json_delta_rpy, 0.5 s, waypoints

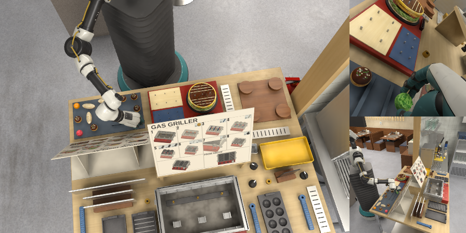R 381 -556 49, 1 -1 -100, 79 61 0, 24, tips 15 27 124, 24 65 126, 6 66 125, -10 40 59, -21 39 54. Base. Camera 900 -875 1538, -23 29 -93, 81 58 -2

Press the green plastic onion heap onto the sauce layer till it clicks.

{"arm": {"position": {"x": -0.6, "y": 0.9, "z": 20.5}, "rotation": {"roll": 0.1, "pitch": 0.0, "yaw": 0.0}, "grip": 0.09, "thumb": {"thumb_x": 2.0, "thumb_y": 12.6, "thumb_z": -3.1}, "index": {"index_x": -1.4, "index_y": -6.9, "index_z": -2.0}, "middle": {"middle_x": -0.1, "middle_y": -5.5, "middle_z": -2.0}, "ring": {"ring_x": -1.0, "ring_y": 1.9, "ring_z": -2.7}, "little": {"little_x": 0.0, "little_y": 0.9, "little_z": -1.7}}, "base": {"forward": -0.1, "left": -0.1, "turn_left": 0.0}}
